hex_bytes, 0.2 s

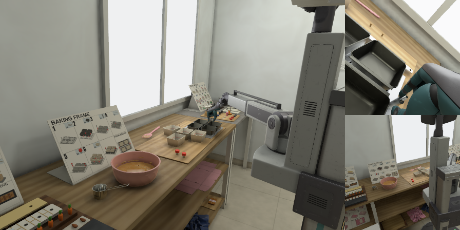R 336 516 1853, 0 100 -1, -88 1 47, 4, tips 16 31 122, 15 66 123, 7 33 72, -8 28 66, -18 31 58. Base. Camera 570, 1 25 97, 100 -4 0

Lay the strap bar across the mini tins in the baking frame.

800800800800800800E1B7F97F180080080080080080E84680081F8497FE80183B800800800
